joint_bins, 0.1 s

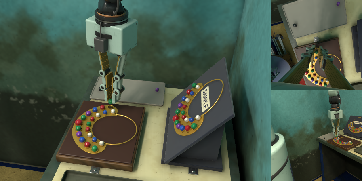R joints -25 57 99 0 24 -42, 754 340 75, 0 0 -100, 93 -38 0, 13. Torso joints 228. Camera 933 -467 639, -11 83 -55, 99 15 3

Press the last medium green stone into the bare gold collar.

128 128 128 128 128 128 0 128
